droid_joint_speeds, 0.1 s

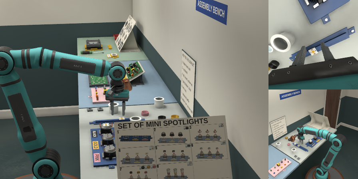R joints 6 -20 123 0 77 -76, 442 -43 64, 0 -1 -100, -94 35 -1, 46. Base. Camera 118 -1952 858, 20 92 -33, 98 -21 -1

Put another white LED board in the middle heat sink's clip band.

[-0.17, 0.11, 0.00, 0.01, -0.06, -0.22, 0.58, 0.000, 0.000, 0.00]
